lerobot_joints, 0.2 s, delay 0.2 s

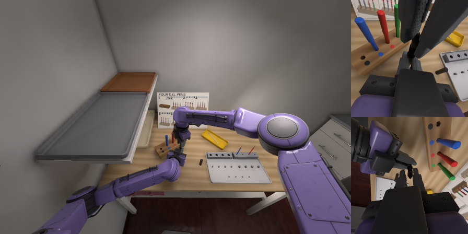R joints 109 5 58 73 -38 -81 -42, 544 3 943, -1 0 -100, 85 53 0, 20. L joints 35 27 111 108 -31 75 -136, 546 3 871, 84 -21 -50, -25 -97 0, 11. Torso joints 767. Base. Camera 135 6 1492, 76 5 -65, 7 -100 0
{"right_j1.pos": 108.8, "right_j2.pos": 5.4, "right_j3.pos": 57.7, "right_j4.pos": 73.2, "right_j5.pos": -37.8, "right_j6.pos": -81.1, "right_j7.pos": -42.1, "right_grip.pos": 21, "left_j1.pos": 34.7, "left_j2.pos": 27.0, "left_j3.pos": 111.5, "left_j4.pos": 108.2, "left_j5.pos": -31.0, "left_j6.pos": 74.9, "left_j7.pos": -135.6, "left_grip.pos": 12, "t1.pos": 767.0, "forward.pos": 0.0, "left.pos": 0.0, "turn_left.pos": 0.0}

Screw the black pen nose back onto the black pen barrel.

{"right_j1.pos": 101.2, "right_j2.pos": 9.0, "right_j3.pos": 68.9, "right_j4.pos": 73.0, "right_j5.pos": -46.7, "right_j6.pos": -89.9, "right_j7.pos": -96.0, "right_grip.pos": 21, "left_j1.pos": 34.7, "left_j2.pos": 27.0, "left_j3.pos": 111.5, "left_j4.pos": 108.2, "left_j5.pos": -31.0, "left_j6.pos": 74.9, "left_j7.pos": -135.6, "left_grip.pos": 0, "t1.pos": 766.7, "forward.pos": 0.1, "left.pos": 0.0, "turn_left.pos": 0.0}
